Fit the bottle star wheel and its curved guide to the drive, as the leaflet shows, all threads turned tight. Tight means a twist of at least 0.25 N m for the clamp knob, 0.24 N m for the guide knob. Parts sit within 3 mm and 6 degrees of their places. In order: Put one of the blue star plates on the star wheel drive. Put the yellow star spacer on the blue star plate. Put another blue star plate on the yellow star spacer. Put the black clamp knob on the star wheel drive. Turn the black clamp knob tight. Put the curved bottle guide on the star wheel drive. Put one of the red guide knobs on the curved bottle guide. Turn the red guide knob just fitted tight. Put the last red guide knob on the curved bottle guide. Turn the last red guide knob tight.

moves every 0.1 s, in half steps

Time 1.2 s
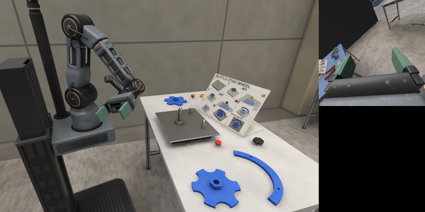C525 R456573385468517407412530536094e416504452

R500500500500500500478
R516506497502496502500
R542514495506492504500
R574526491512486506500
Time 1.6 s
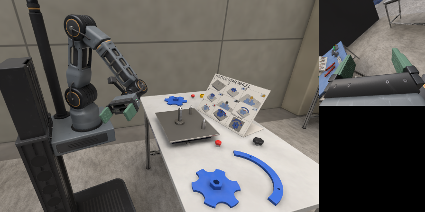C525 R460574385470518406410528534094e419504451

R598536491518480507500
R612540490520476509500
R616542488522472509500
R618544488522470509500
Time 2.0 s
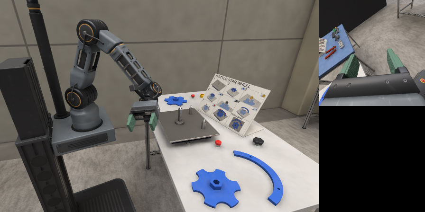C525 R485584382486532406404517521072e432508448

R620544490522468509500
R620546490522466509500
R618546490520464509500
R616546490518462509500
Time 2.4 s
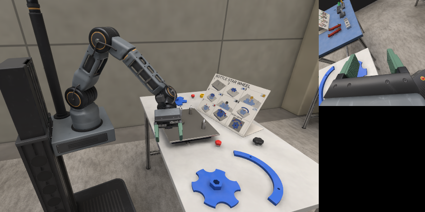C525 R510594379505546411400508499072e444515444

R618548490516460509500
R616552490514462508500
R612554492512462508500
R608560492510462506500
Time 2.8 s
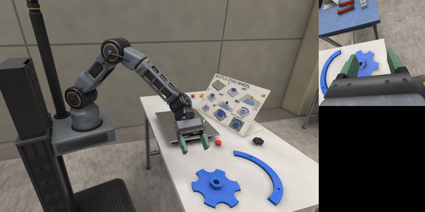C525 R531604377522555419403504476072e456525439

R604566492508464506500
R594576493506468506500
R580588495504470506500
R552586496504476506500
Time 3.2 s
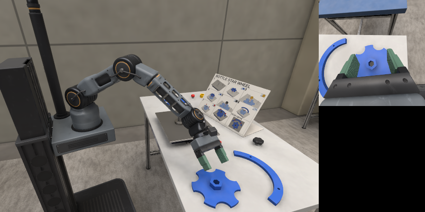C525 R553623375538561430412501453072e467541434

R524572499504486504500
R506548500502494502500
R500524500
hold
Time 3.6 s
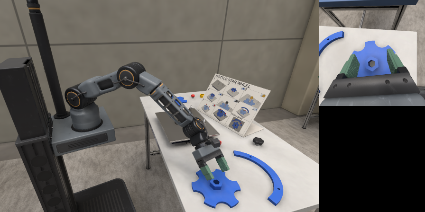C525 R554631375540563433414500449072e471549432

hold
hold
R502502500
R504510502
R506518504
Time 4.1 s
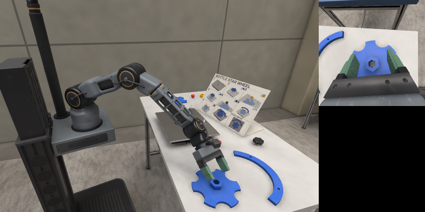C525 R555632375540563433414500449072e471550432

R508530506
R510538506500500502487
R508542504
R504542502500500500478
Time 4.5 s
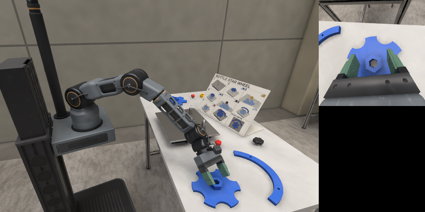C525 R556641376539563433414499449067e474556432

R500536502
R500526502
R500514500
hold
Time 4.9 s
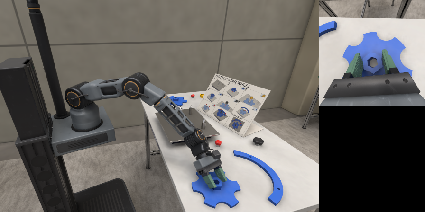C525 R557646376539563433414499449050e475560432

hold
R500498500500500500486
hold
hold
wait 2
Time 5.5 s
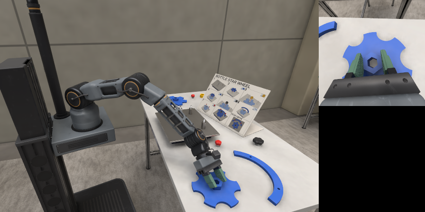C525 R557645376539563433414499449044e475560432

hold
hold
hold
R500480500500500500490
R498456504
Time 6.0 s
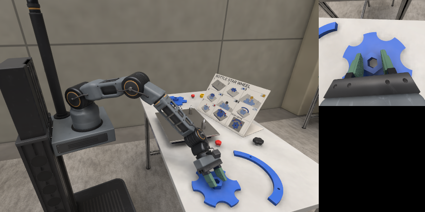C525 R557643376539563433414499449044e475559432

R495430520
R489418540500500498500
R484416565
R479422585500498500500
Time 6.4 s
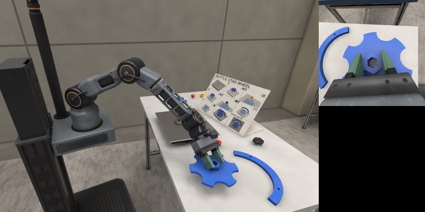C525 R555628384540562433414500449044e470545437

R477430597500498502500
R476436601500498502500
R474440603500498502500
R474442605500496500500
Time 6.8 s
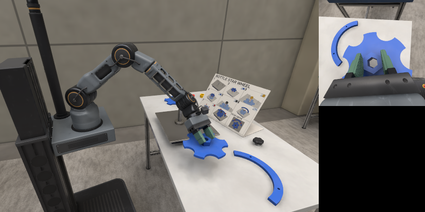C525 R549613408541563434415499447044e463531448

R474446607
R474450607500496498500
R476452609500494498500
R474452609502494498500
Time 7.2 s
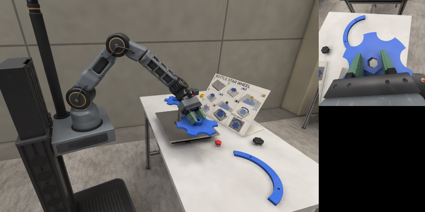C525 R544602431544562435417500444044e455522458

R474454611502494496500
R474458611502492496500
R474462613502492496500
R474464615502490496500
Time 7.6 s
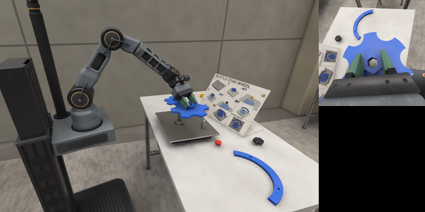C525 R539593454550561439421504439044e446516467

R474470617502488498500
R472480617502488498500
R474502613500488502500
R478524601498488506500
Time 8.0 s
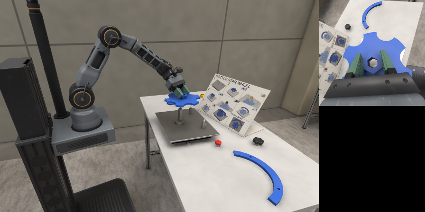C525 R534591476555561443426504433044e441514474

R486546565498492506500
R493552526498498506500
R498536506498500504500
R500514502
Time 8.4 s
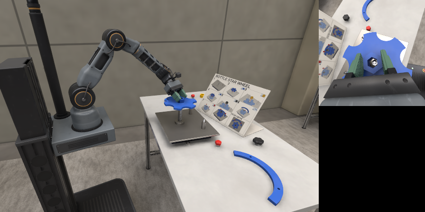C525 R532600484554563444428500431044e445518480

hold
hold
R500500500
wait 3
R500510498
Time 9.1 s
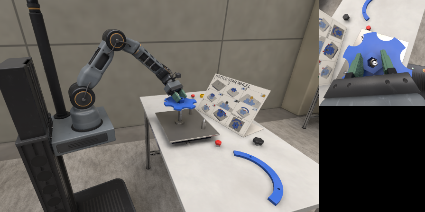C525 R532600484554563444428500431044e445518480

R502522496
R502528496
R502528496
R500528498
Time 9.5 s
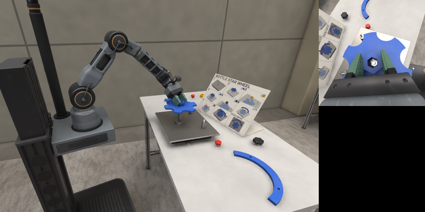C525 R532606484554563444428500431044e447521481

R500530500
R500536500
R500540500
R498550500
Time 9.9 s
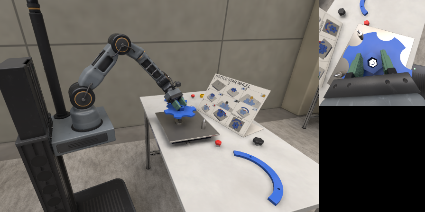C525 R532612483554563444428500431044e451524482

R498556500
R500556500
R500550500
R500538500
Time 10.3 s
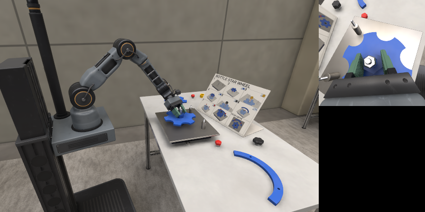C525 R532625483554563444428500431044e456530485

R498528500
R498516500
hold
hold
R500494500500500500500
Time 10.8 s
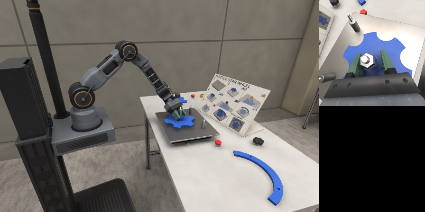C525 R532629483554562444428500431044e457532486

R498484500
R500466500500500500500
R500456500
R500452500
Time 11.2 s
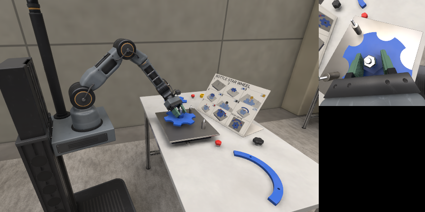C525 R532623484554563444428500431044e455529485

R500454500
R500454500
R500452500
R500454500
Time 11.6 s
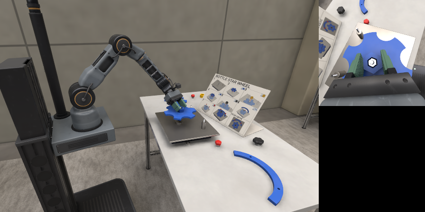C525 R532613484554563444428500431044e451524483

R500454500
R500454500
R500456500
R500462500
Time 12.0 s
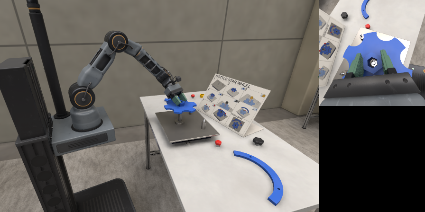C525 R532604484554563444428500431044e447520480

R500472500
R500484500
hold
hold
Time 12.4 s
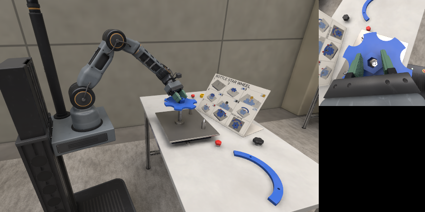C525 R532600484554563444428500431044e445518479

hold
hold
R500510500
R500522500
R500528500
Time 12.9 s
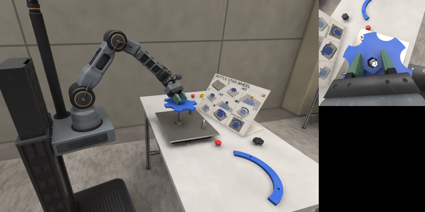C525 R532603484554563444428500431044e446519480

R500528500
R498528500
R498530500
R500536500
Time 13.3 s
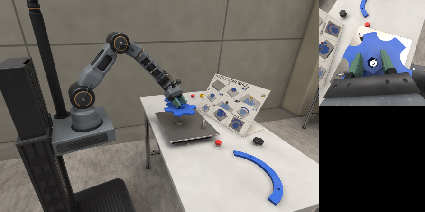C525 R532610484554562444428500431044e449522481

R500542500
R500550500
R500554502
R500554502
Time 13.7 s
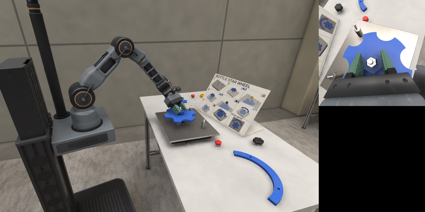C525 R532621484554562443428499431044e453527484

R498548500
R498536500
R498526500
R500514500
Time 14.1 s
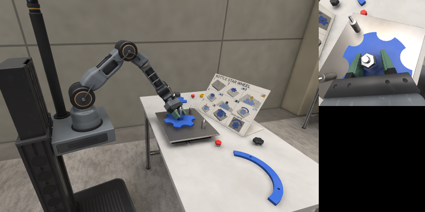C525 R532629484554563444428500431044e457532486

R500508500
hold
hold
R500502500500502500514
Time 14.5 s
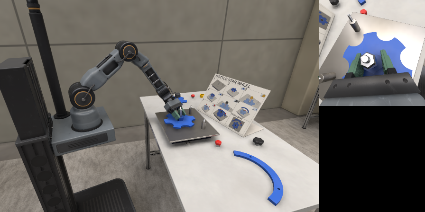C525 R532629484554563444428499431044e457532486

hold
hold
hold
hold
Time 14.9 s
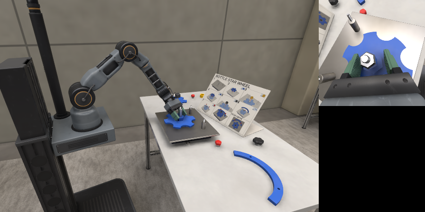C525 R532629484553563443427499431058e458533486

hold
hold
hold
R500486500
R500470500
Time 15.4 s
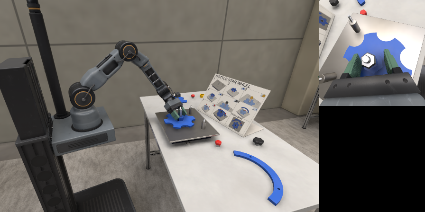C525 R532627484554562443427499431058e457532486

R500454500
R498444498
R500428498
R500418500
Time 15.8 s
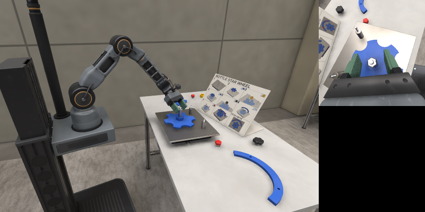C525 R532614484554563443427500431058e452525483

R500426500
R500446500
R500470500
hold
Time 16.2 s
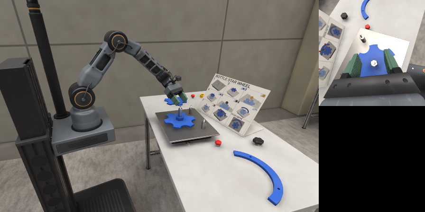C525 R532604484553563443427499431058e447520481

hold
hold
R500496500
R500482500e500482500
R500464500e500464500
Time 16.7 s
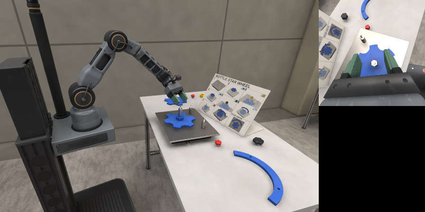C525 R532602484553563443427499431058e447519480

R502456500e500454500
R500460500e502456500
R500468500e500466500
Re500482500
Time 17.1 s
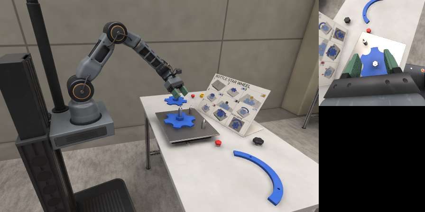C525 R532594484553563443427499431058e447510481

hold
hold
hold
hold
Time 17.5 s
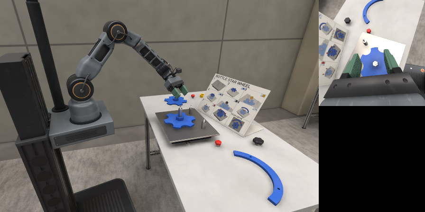C525 R532593484553563443427499431058e447509481

B502500501
B508500506
B517500514
B528501522
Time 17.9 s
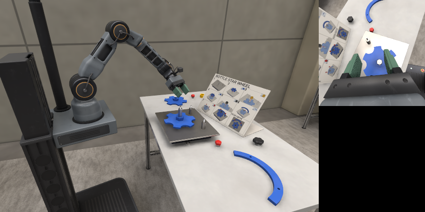C525 R536593489555563445429500429058e449509483

R502500502 B537501529
B546501535
B553502540
R502500502500498500500 B559503547
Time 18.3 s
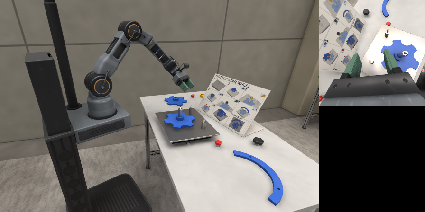C525 R547593511560563450436500423058e462509498

B564503549
R498500502 B567503550
B569503552
B570504554
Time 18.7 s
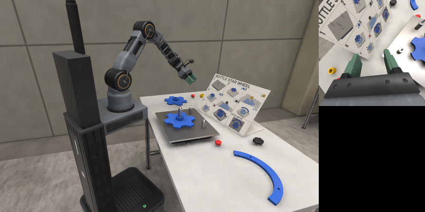C525 R561593554568563462451500413058e478509523

B569504552
B566503549
B562503545
B557503543
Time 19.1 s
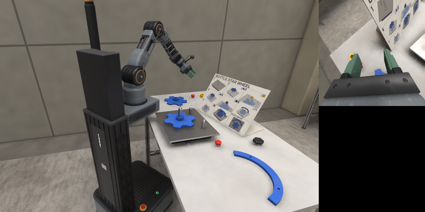C525 R567593588572563471463499407058e491509550

B551502539
B543502531
B534501525
R499498497 B525501518
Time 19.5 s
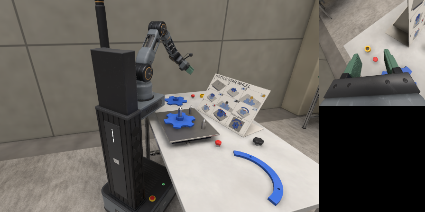C525 R569593616575562479473499404058e497509569

R502498496 B515501510
hold
hold
hold
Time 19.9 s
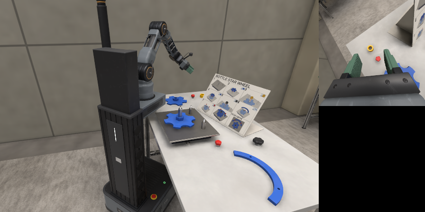C525 R570593619575563479474500403058e498509572

hold
hold
hold
hold
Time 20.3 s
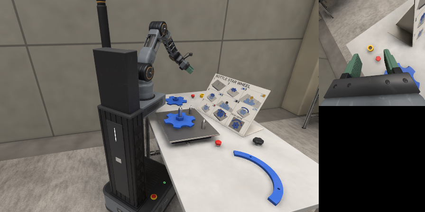C525 R570593619575563480474500403058e498509572

R500500500500502500500
hold
hold
R515518502496488507510
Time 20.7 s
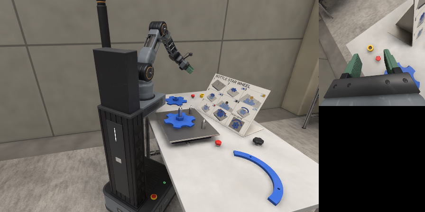C525 R570594619575563480474499403058e498509572

R531538501495474513500
R546556503491456520500
R552566506491440525500
R551566508492430523500
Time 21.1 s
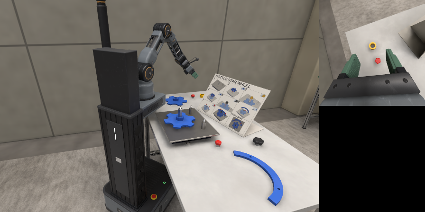C525 R579606620568574501510492401068e505512571

R546562507496428519500
R543558508501428514500
R540554506503432511500
R531542506504448505500
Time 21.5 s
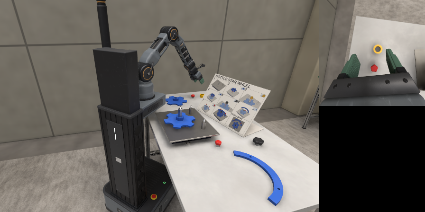C525 R587617622554579528553495415068e516517568

R519528504503464502500
R514520503504474500500
R515520502505476498500
R517520503505478498500
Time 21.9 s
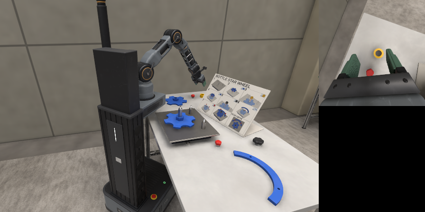C525 R591623622544579543572498431068e522521566

R517526503505474498500
R525544505511460497500
R531562506515450494500
R524564502512462495500
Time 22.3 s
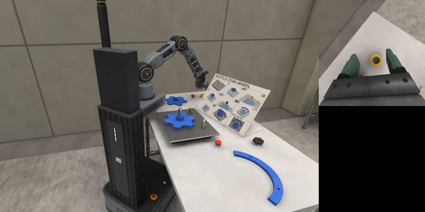C525 R596632623533574558587500451068e531531565

R509552500506480497500
R500528500
R500512500
hold
